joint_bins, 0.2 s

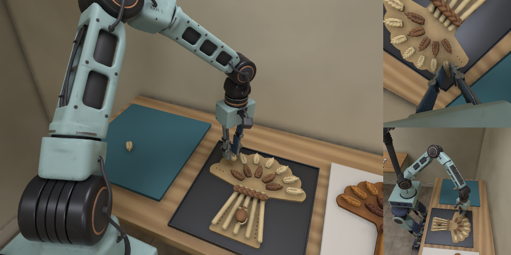R joints -20 43 -45 102 39 51 82, 519 -111 66, 1 0 -100, -83 56 -1, 21. Torso joints 385. Base. Camera -148 -301 674, 72 35 -60, 43 -90 -1

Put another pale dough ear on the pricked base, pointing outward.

131 132 132 129 132 123 126 38 128 128 128 128
